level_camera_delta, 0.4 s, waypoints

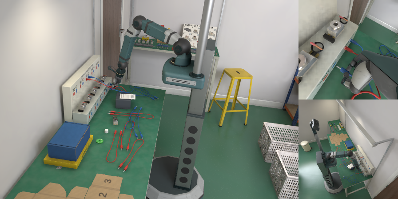R -212 975 1943, -34 81 -48, 10 53 84, 0, tips 19 34 108, 19 53 110, 7 46 63. Base. Camera 1824, 4 47 88, 100 -8 0

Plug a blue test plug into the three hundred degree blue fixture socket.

R502519500500500500499t500512491i504481485m500500498 B500500500
